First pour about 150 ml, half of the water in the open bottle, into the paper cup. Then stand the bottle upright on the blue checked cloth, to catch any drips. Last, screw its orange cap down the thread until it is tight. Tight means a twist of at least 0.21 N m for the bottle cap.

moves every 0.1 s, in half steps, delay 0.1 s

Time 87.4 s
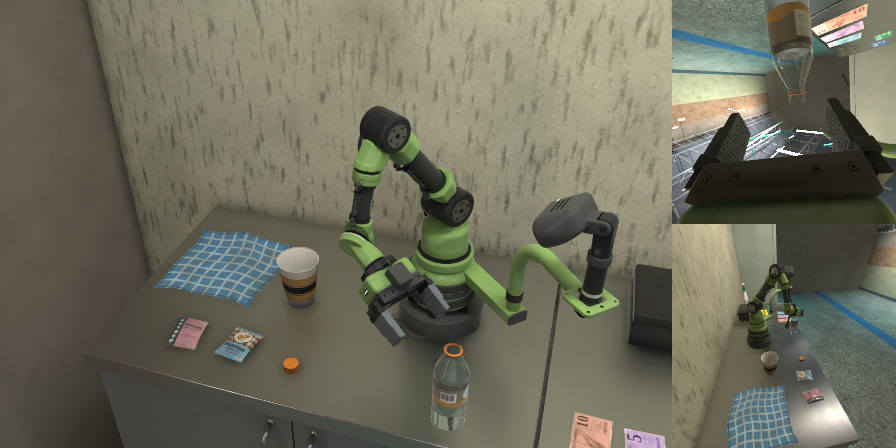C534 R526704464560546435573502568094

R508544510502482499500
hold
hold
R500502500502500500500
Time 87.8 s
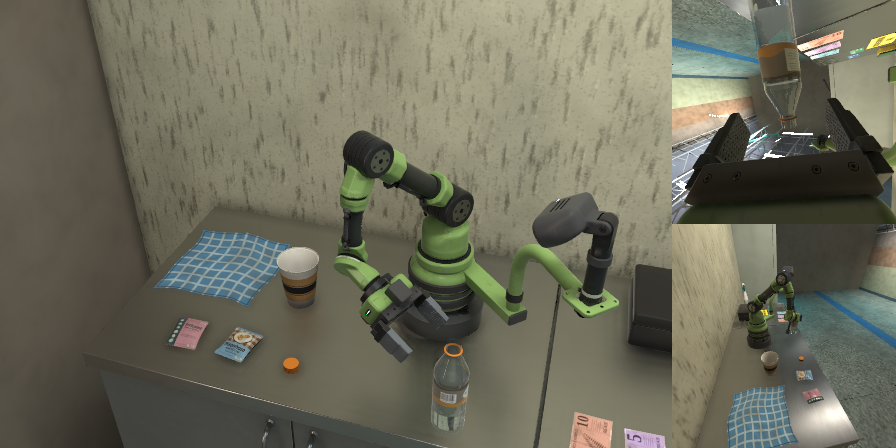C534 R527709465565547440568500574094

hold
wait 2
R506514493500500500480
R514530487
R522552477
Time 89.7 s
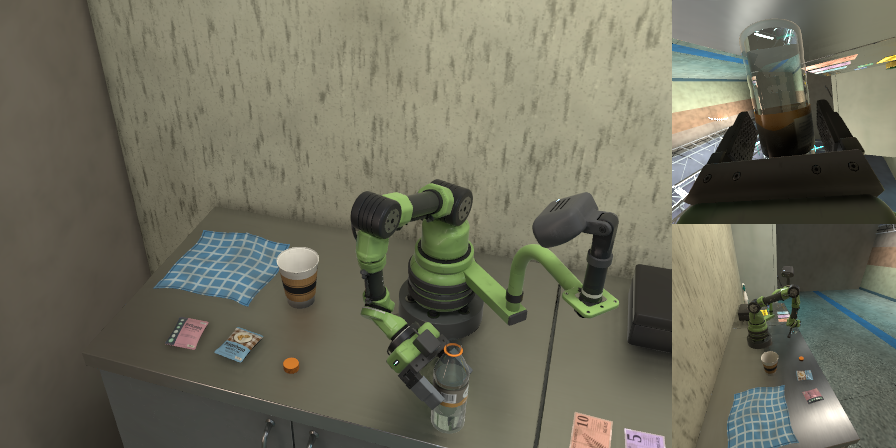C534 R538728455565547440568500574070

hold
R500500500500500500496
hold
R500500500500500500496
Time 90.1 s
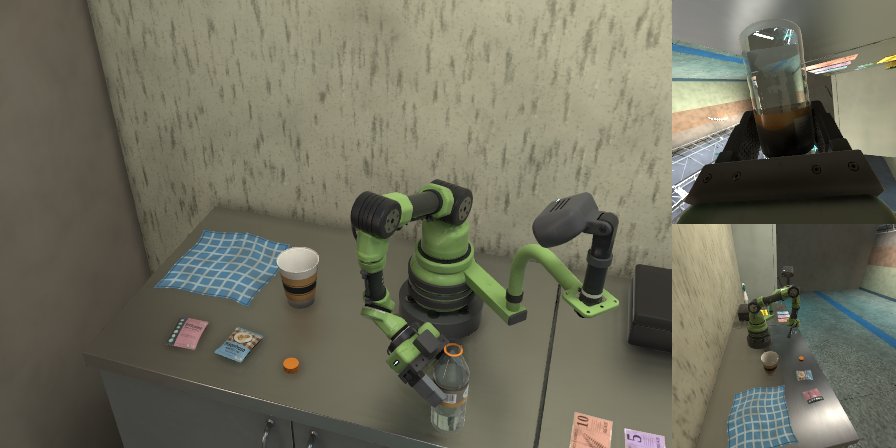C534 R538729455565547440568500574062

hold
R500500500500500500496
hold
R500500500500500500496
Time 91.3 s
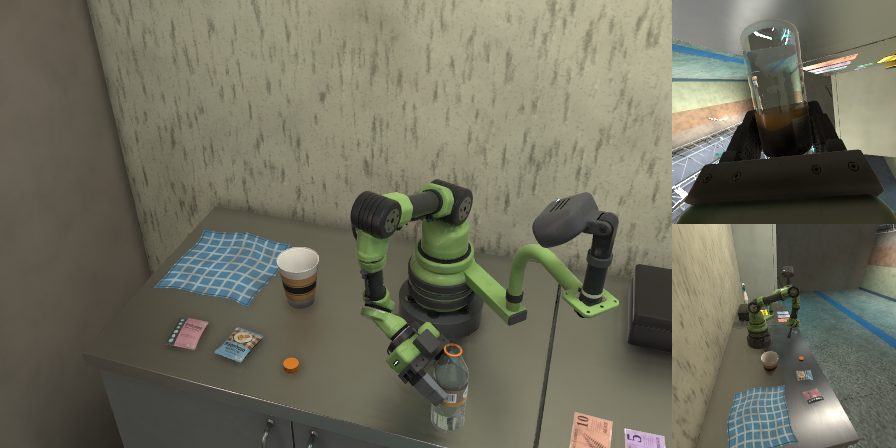C534 R538727455565547440568500574056

R415436495491510510500
R383450497488514514500
R367466504485518517500
R360480514485518519500
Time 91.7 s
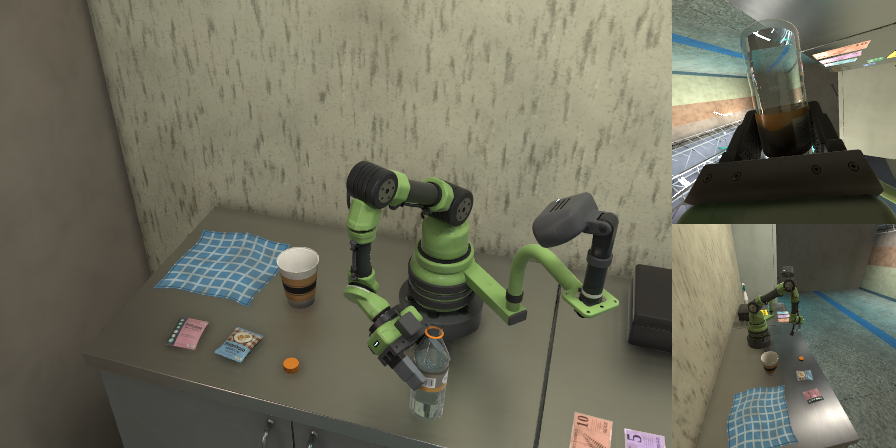C534 R526718454560548435571506570056

R360486524487518519500
R361488535489518520500
R365490544489518520500
R368490555489518520500
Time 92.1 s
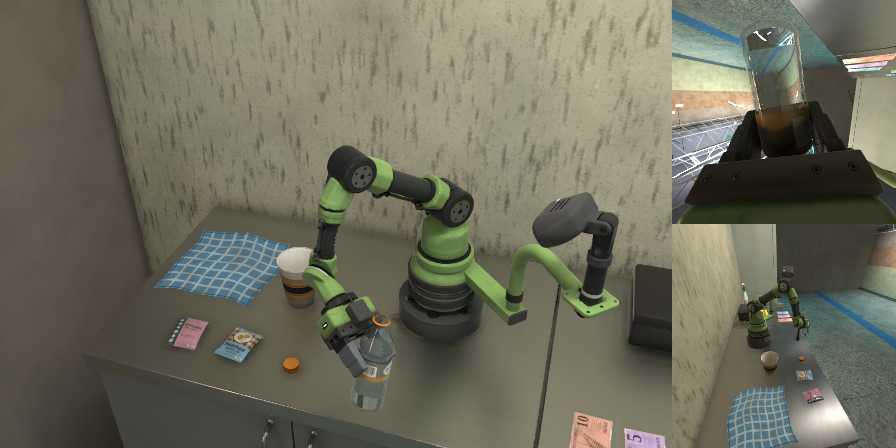C534 R499714458545548425577522560056

R374490565489518518500
R380490575489518518500
R384490582491516518500
R391492590491516520500
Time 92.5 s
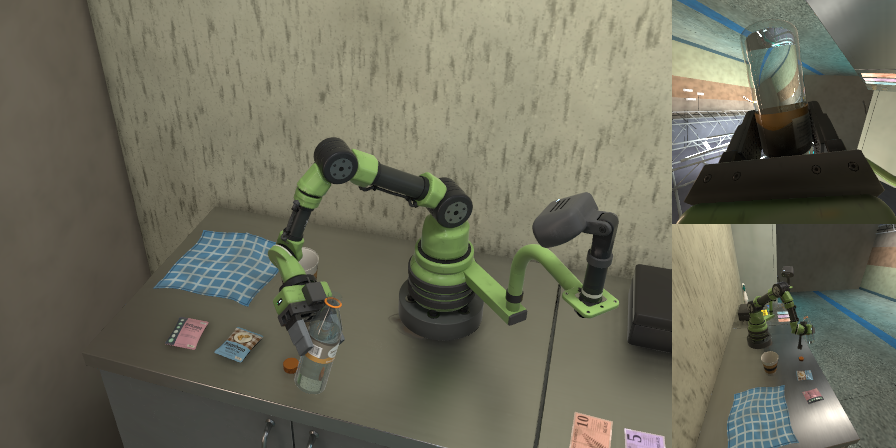C534 R478713470532547418580534550056

R395492595491516520500
R404492602491516518500
R411490607493516519500
R419490616493516519500
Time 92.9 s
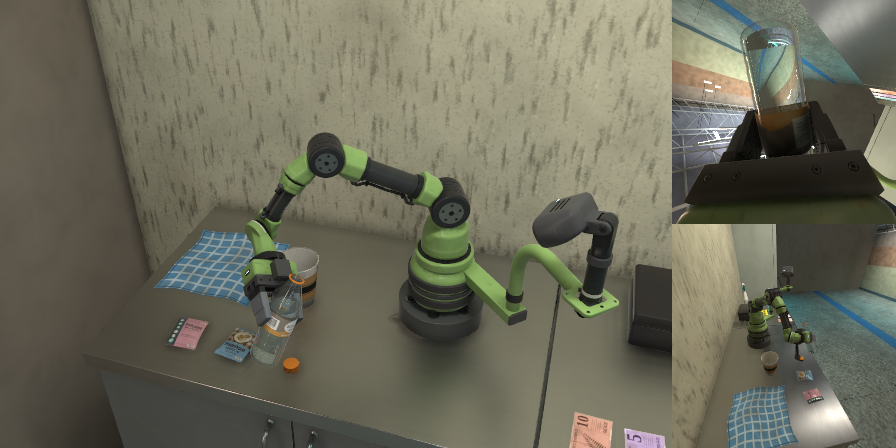C534 R460711486519546413579545541056

R426490620493516519500
R435492626495516519500
R443494628495516519500
R453500630495516519500
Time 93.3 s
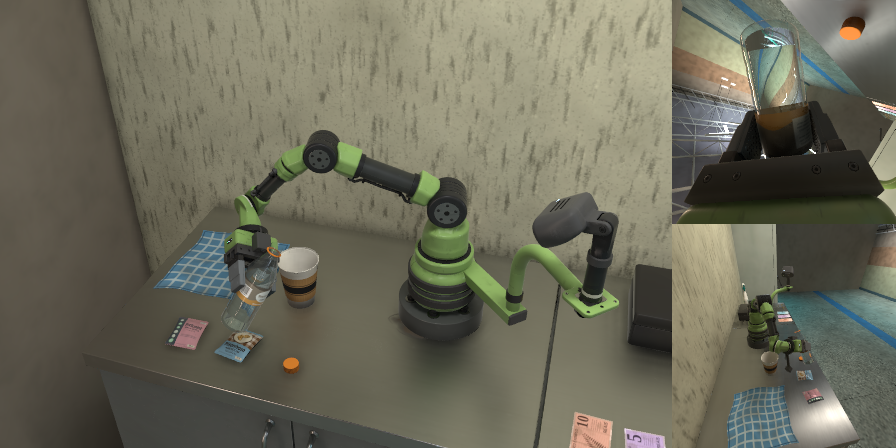C534 R447709507505544411577555532056

R461510630495514519500
R471530625496514517500
R478552610496512516500
R488566573
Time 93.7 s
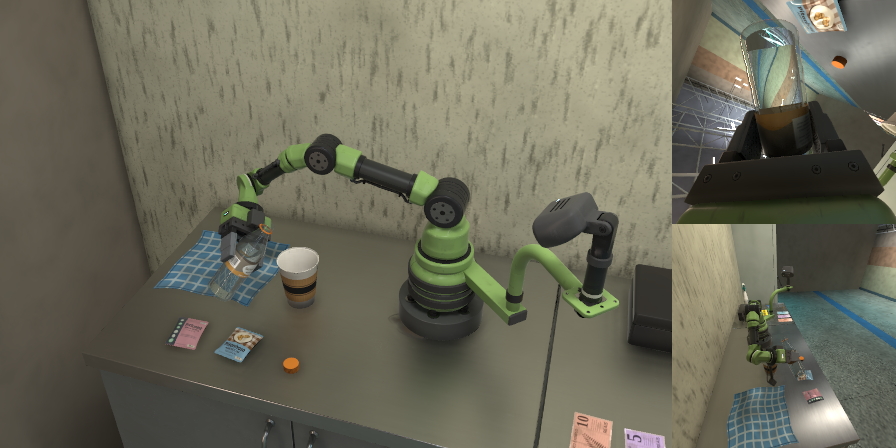C534 R440712529493542410573564524056

R495566538499504506500
R497548512
R500524502
hold
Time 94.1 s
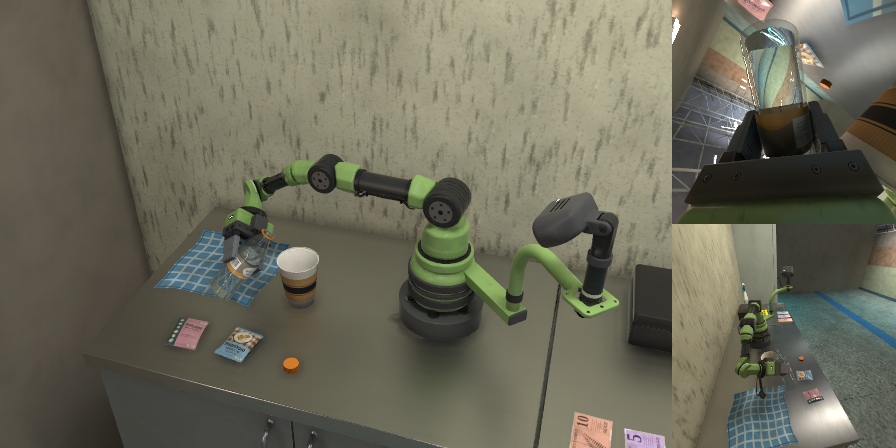C534 R439722536489541410572566522056

hold
hold
R500498500498500508500
R502498500498500518500
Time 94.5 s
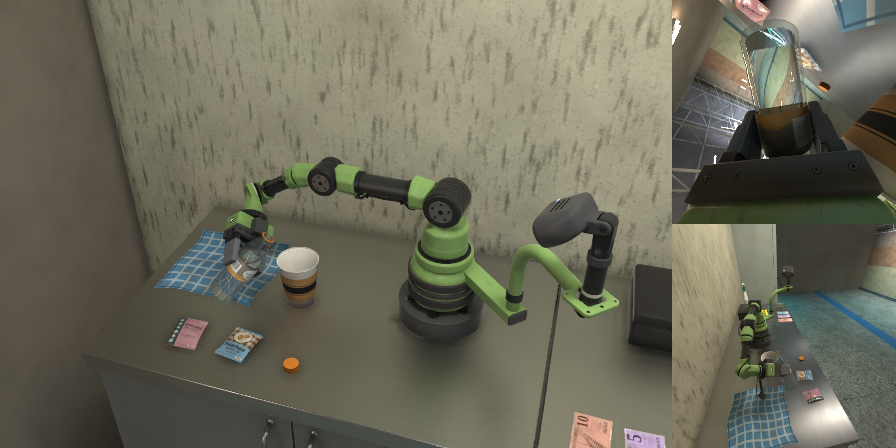C534 R439723536489541410572566522056

R502498500495500528500
R504496501496500534500
R502496500494500540500
R500492500493500544500
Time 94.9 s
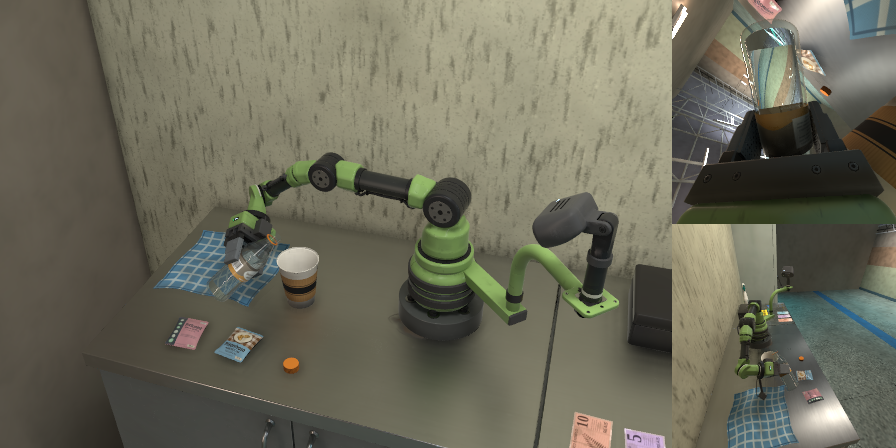C534 R440722536483536408560578520056

R498488500493500546500
R496486499493500546500
R494484499493500544500
R494482499494500540500
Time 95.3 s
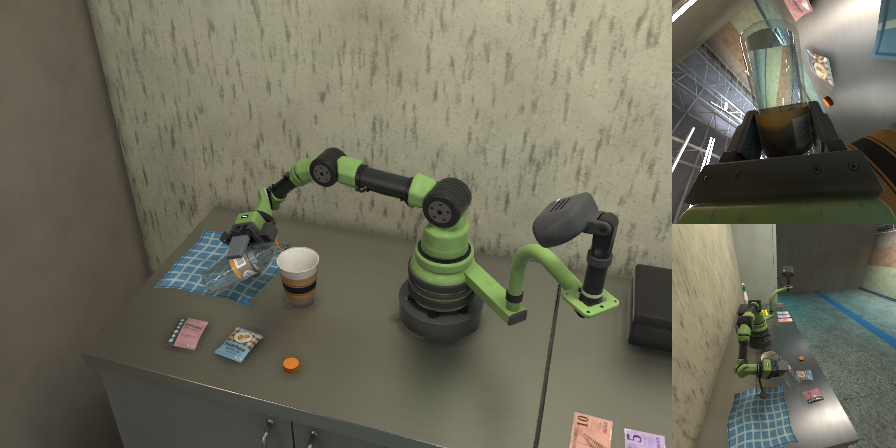C534 R439721536474526407536592516056

R496482499495500536500
R496482499496500532500
R498484500496500526500
R498488500497500520500
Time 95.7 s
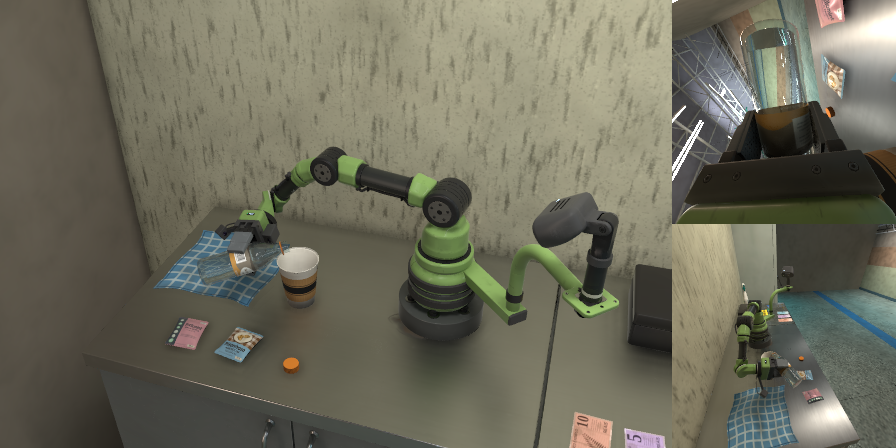C534 R439718536469518407516598513056

R500492500497500514500
R500494500498500510500
R500496500499500506500
hold
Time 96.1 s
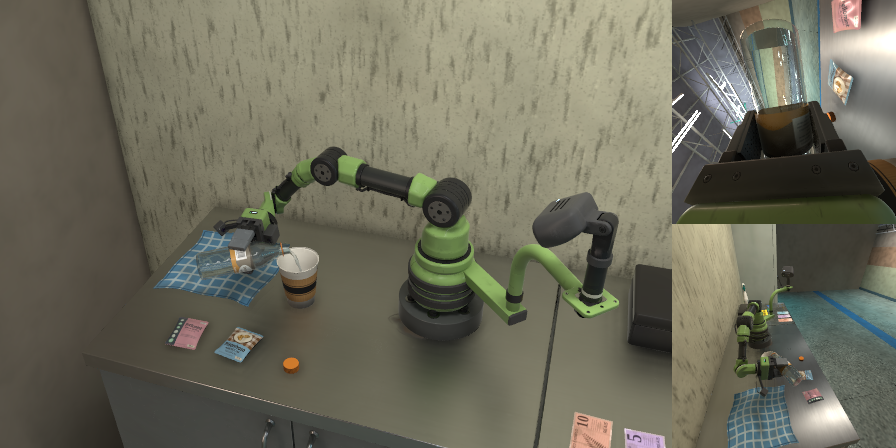C534 R439717536468514406508599512056

R500498500500500502500
R500498500500498502500
R500498500499498504500
R500498500
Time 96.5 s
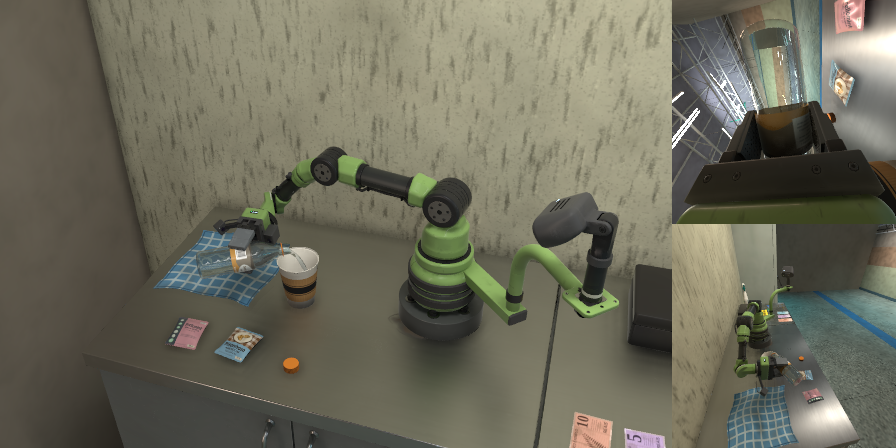C534 R439716536468513406507599511056

hold
R500496500500502502500
hold
R500496500499500504500
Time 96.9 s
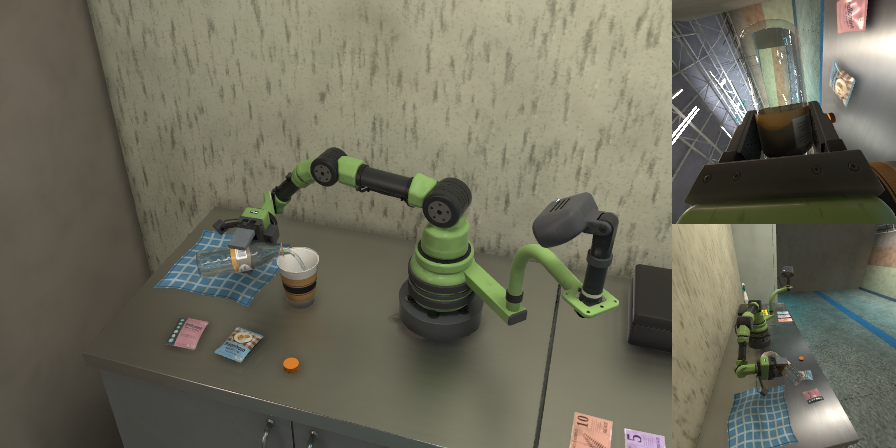C534 R439716536468512406505599511056

hold
hold
R500498500500500502500
R500496500
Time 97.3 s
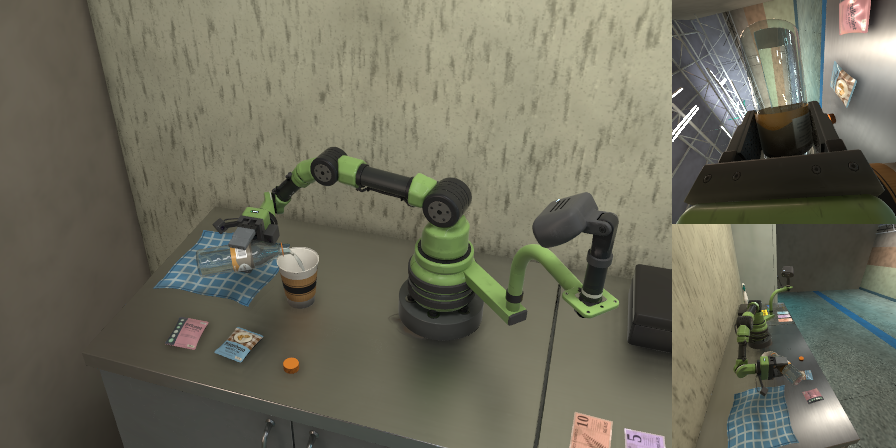C534 R439716536468512406504599511056

R500496500499500504500
hold
hold
R500498500500500502500
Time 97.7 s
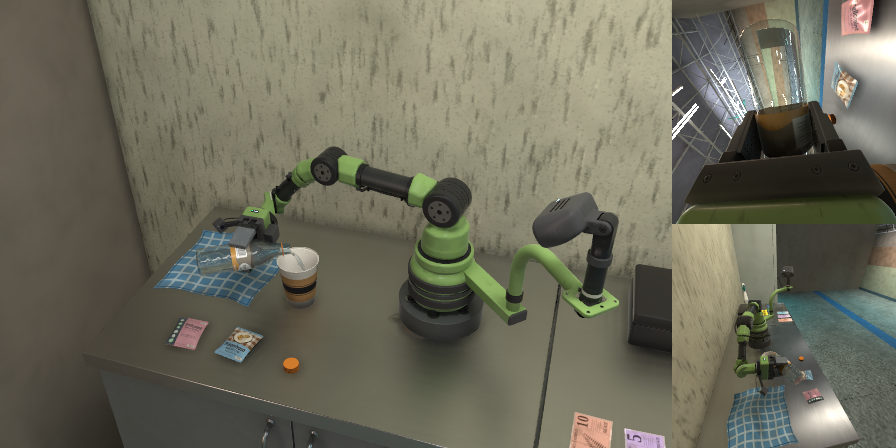C534 R439715536468511406502599511056

R500496500
R502496500499500504500
hold
R500498500
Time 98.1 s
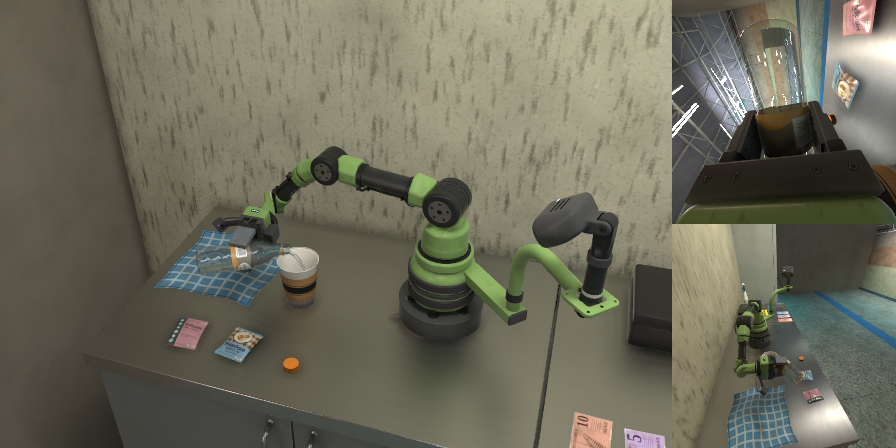C534 R439715536468510406501599511056

R500498500500500502500
R500496500
R500496500500500502500
R500496500500500502500
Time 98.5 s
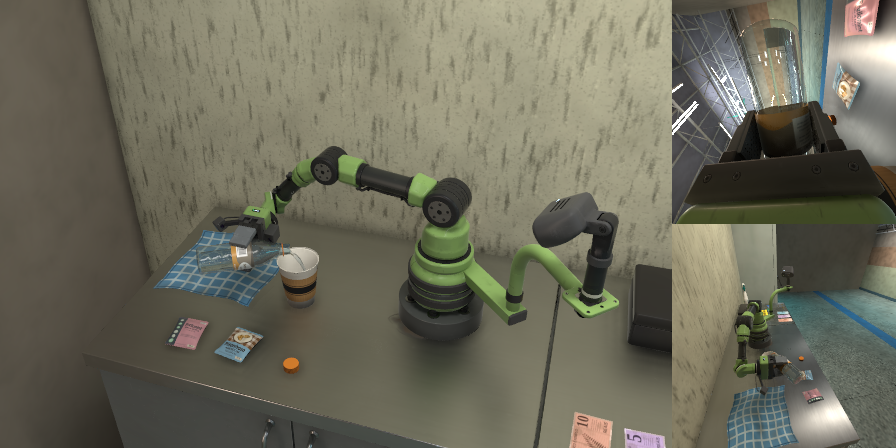C534 R439714536467510406499599510056

R500498500499500504500
hold
R500498500
R500498500500500502500
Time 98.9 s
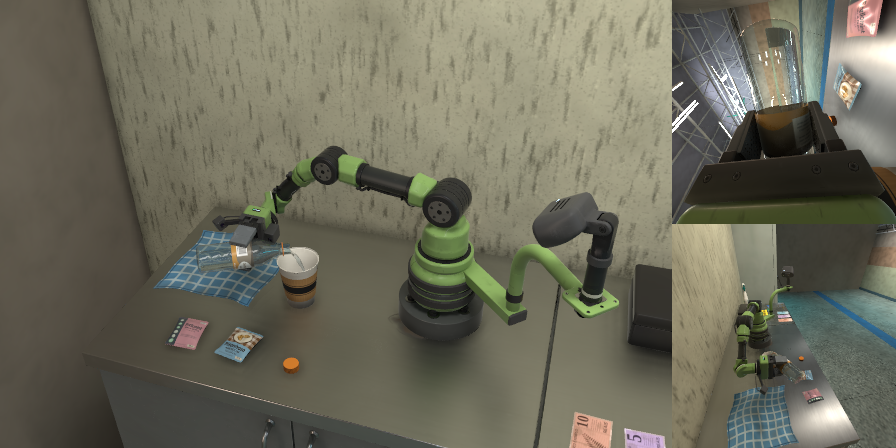C534 R439714536467509406498599510056

hold
R500498500500500502500
R500496500500500502500
R500496500499500504500
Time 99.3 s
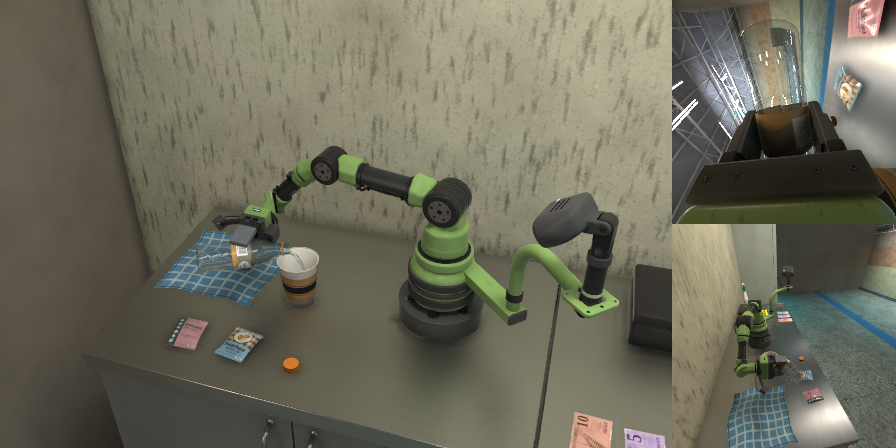C534 R439714536467508406497599510056

hold
R502498500
R502498500500500502500
hold
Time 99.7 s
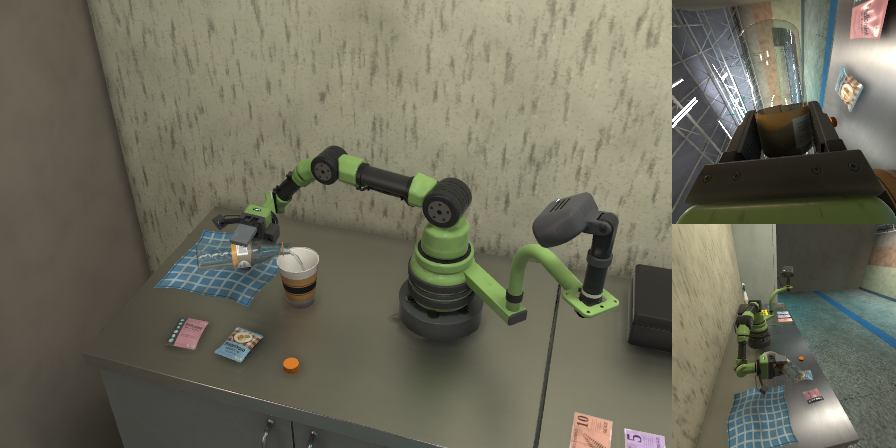C534 R439713536467508406495599510056

R500498500500500502500
hold
R498504500501500494500
R498512501503500486500
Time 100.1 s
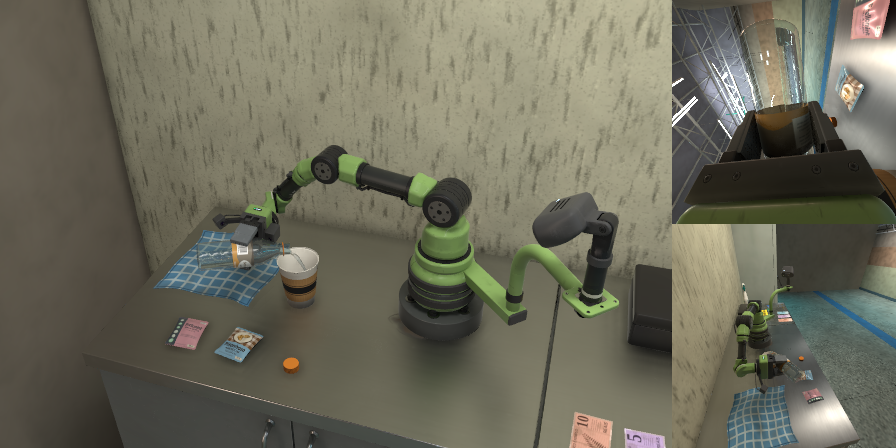C534 R439713536467507406494599509056

R498520500504500474500
R500524500504500466500
R500524500505500462500
R502522500506500460500
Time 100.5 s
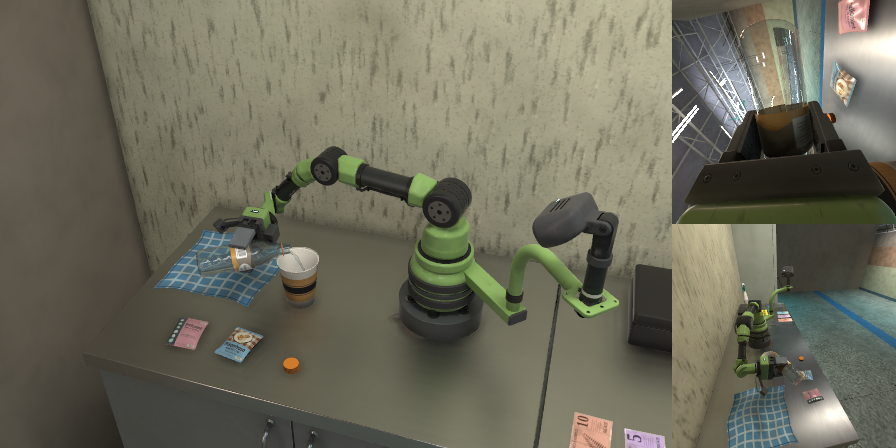C534 R439717536469515406510599512056

R504520501506500460500
R508518502506500460500
R508516502506502460500
R508512502506502460500
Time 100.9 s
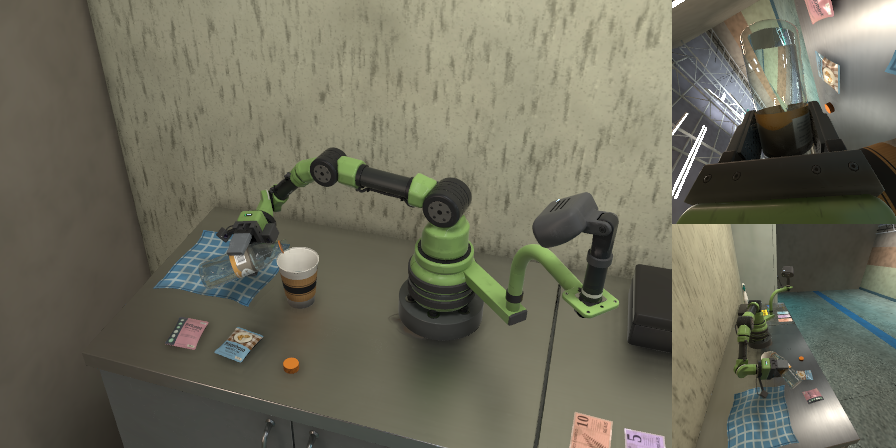C534 R440720536474525407534593516056

R506510500506500460500
R504508501506500460500
R502506500506500460500
R502504500506500460500
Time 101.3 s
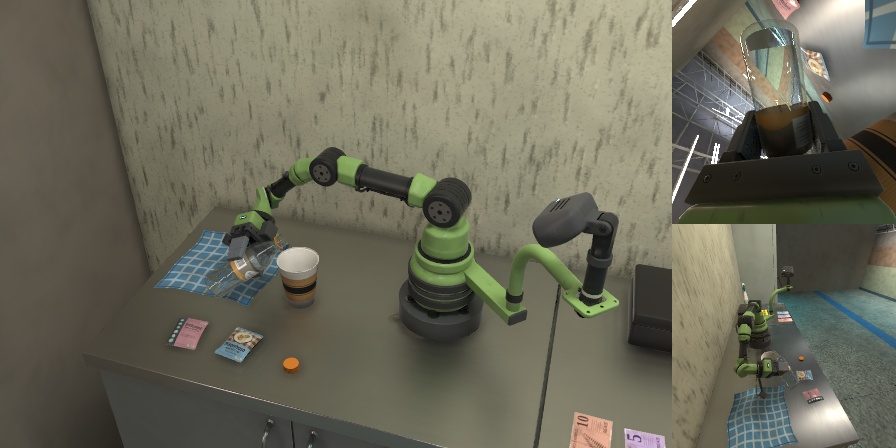C534 R441722536480534408553583519056

R500502500504500466500
R500500500504500474500
R500500500501500486500
hold
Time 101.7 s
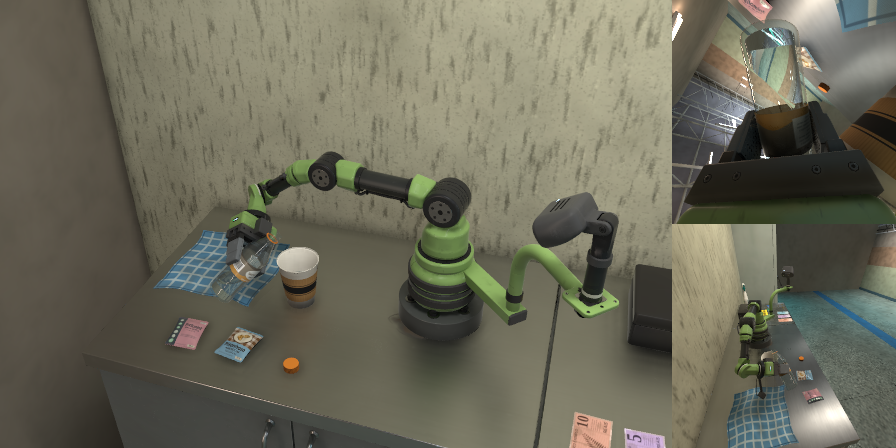C534 R441723536489541409570568522056

hold
R500498500500500500500
hold
hold
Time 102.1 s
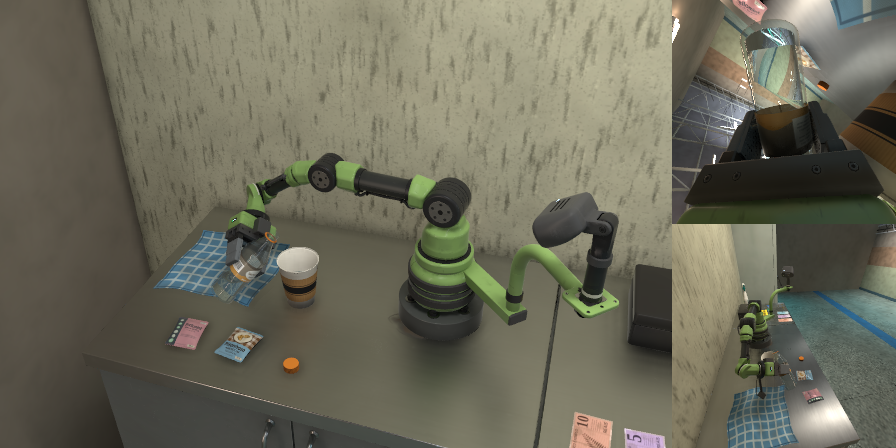C534 R441723536489541409571567522056

hold
hold
hold
hold
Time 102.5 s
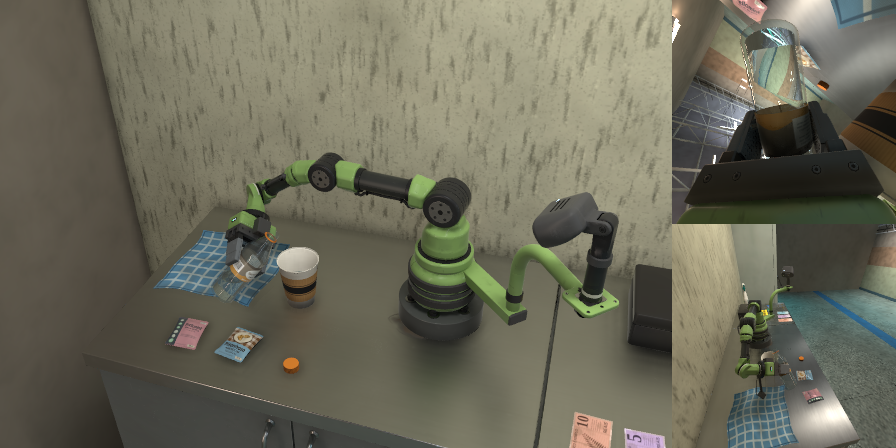C534 R441723536489541409571567522056

hold
hold
R498500501500502500500
R489498503501510496500
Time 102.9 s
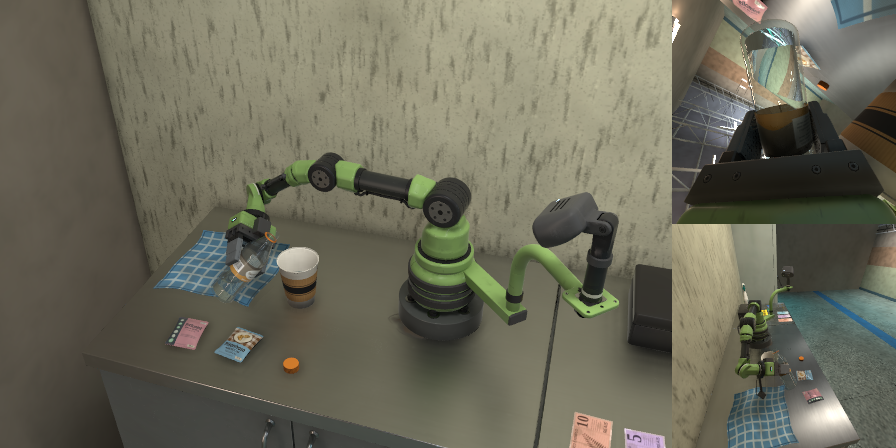C534 R441723536489541409571567522056

R475498508500520492500
R459496516499536487500
R446496526500548484500
R442494533499556481500
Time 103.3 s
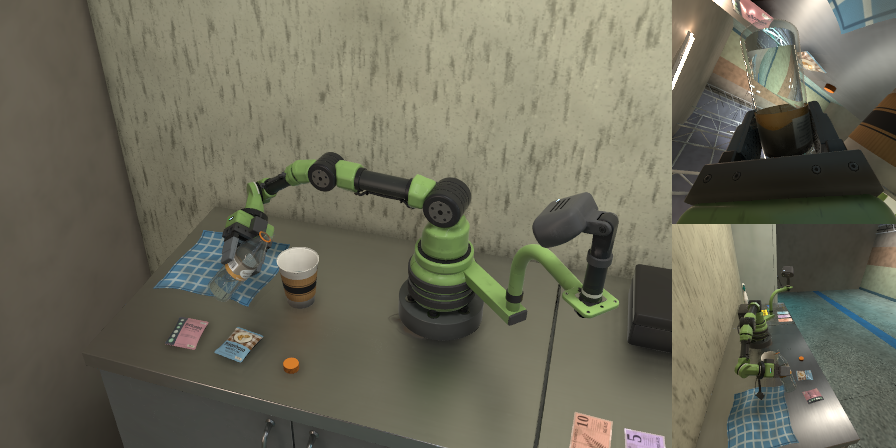C534 R436722538479542412577562511056

R441494537497558481500
R447494540495558480500
R452494544492560482500
R458494545490560481500
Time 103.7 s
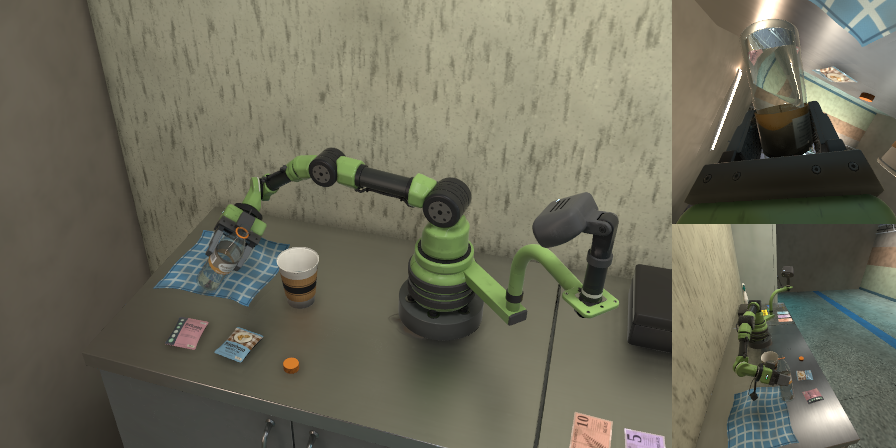C534 R426721544456545422583553483056

R463496546490560483500
R471496548488558483500
R479494548487558484500
R488494548485558484500
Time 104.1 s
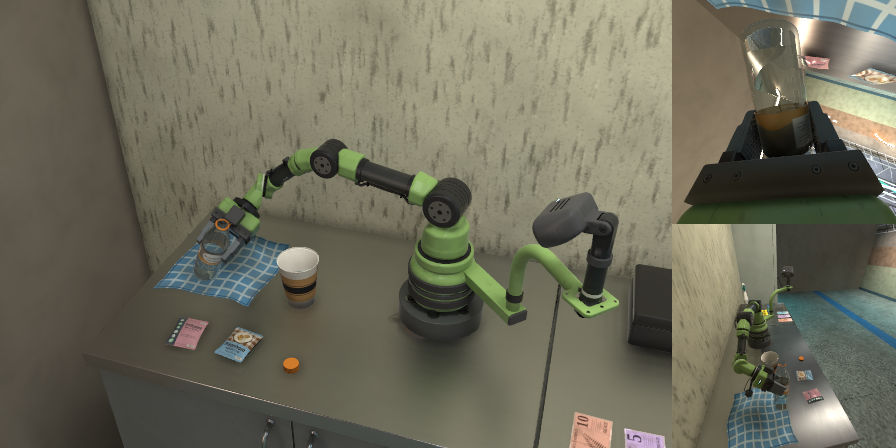C534 R420721552436546439576542451056

R494494548485558486500
R502494548483558487500
R511494546482558489500
R519494546482558491500
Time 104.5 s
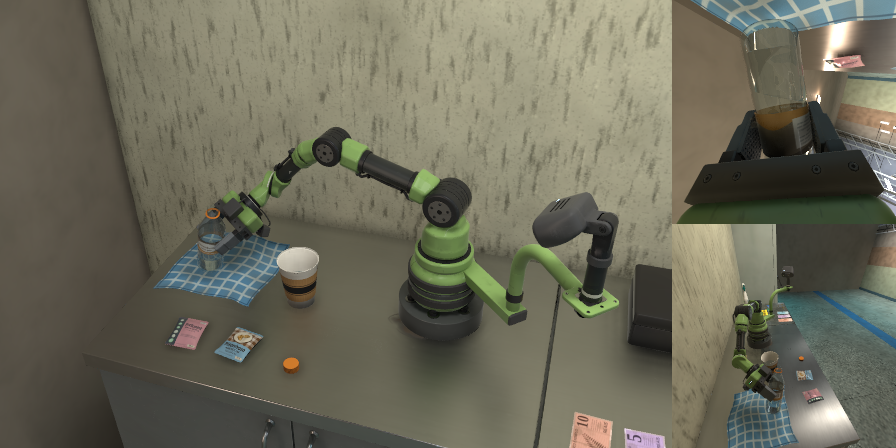C534 R419720560421547460557530423056

R528494546481558493500
R534494544481558495500
R541494543480558497500
R547496541480558499500
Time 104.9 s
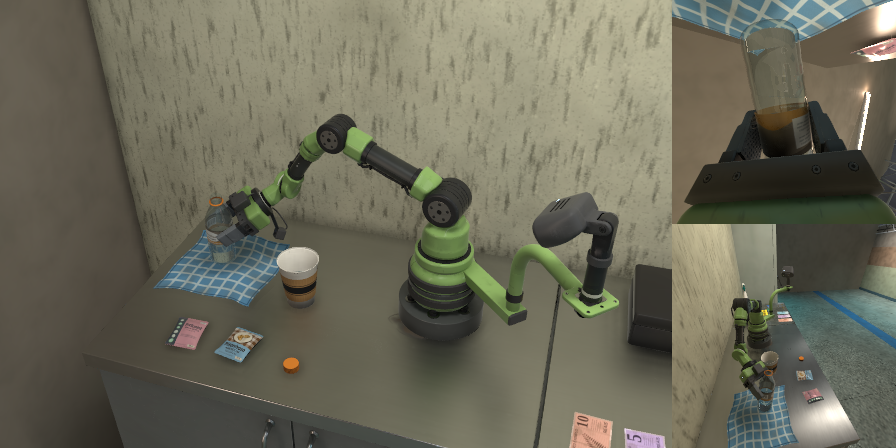C534 R424719568413547484527518405056

R554498540480558499500
R560506540479558501500
R561516538481556503500
R546536528485542502500
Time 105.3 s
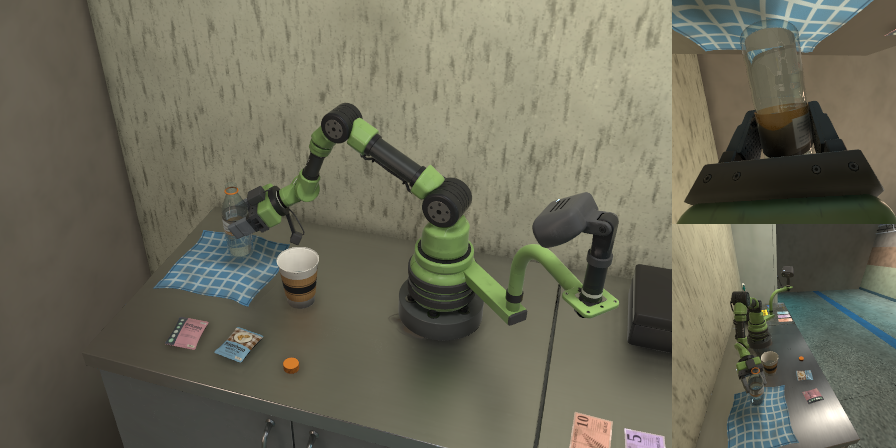C534 R434719575412547508493505400056

R529550516491526502500
R511546507
R504532501
R500518500
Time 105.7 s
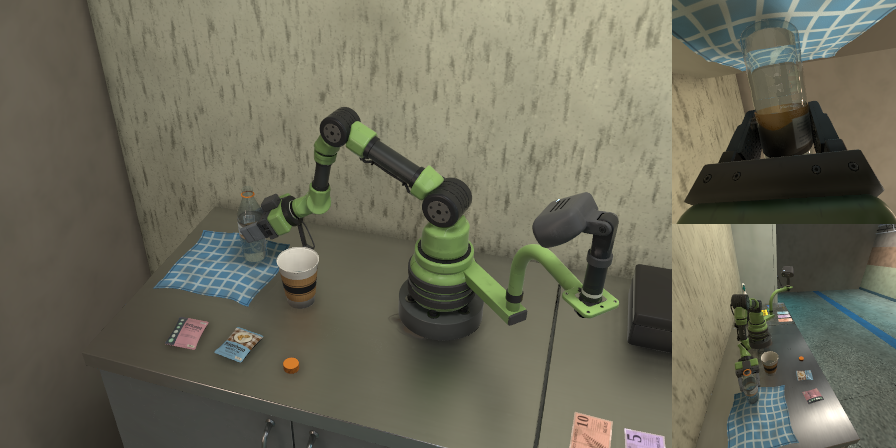C534 R439726578414547519478500402056

R500512500
hold
hold
hold
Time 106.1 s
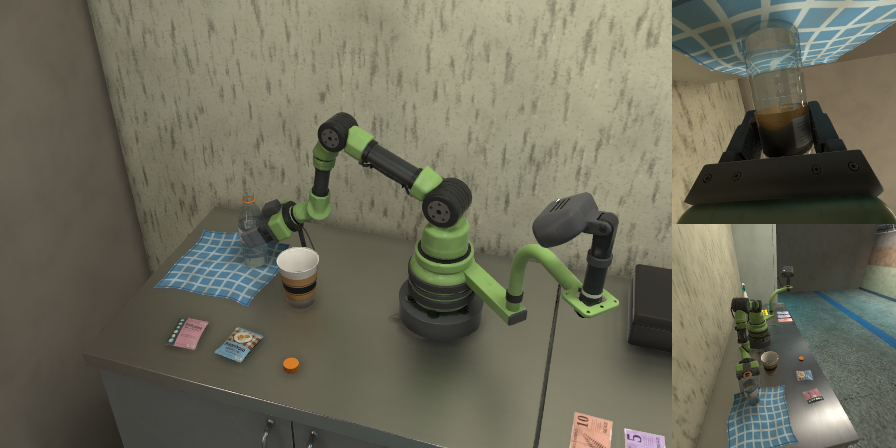C534 R439728578414547520478500402056

R500502500500500500530
hold
hold
R500500500
